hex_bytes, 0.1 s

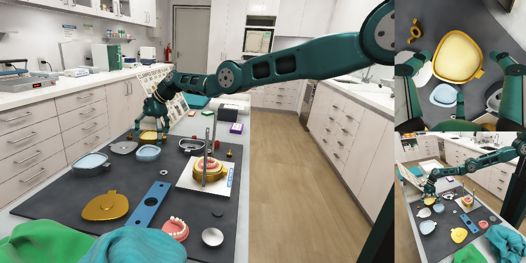R -159 359 821, -7 100 4, 99 8 -10, 127, tips 0 -71 153, 62 36 153, -63 36 151. Base. Camera 1287, 2 38 93, 100 -5 0

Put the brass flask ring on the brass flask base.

7FA80380180080080087A8008AD7F172C7877D88CB78A7D2800800800
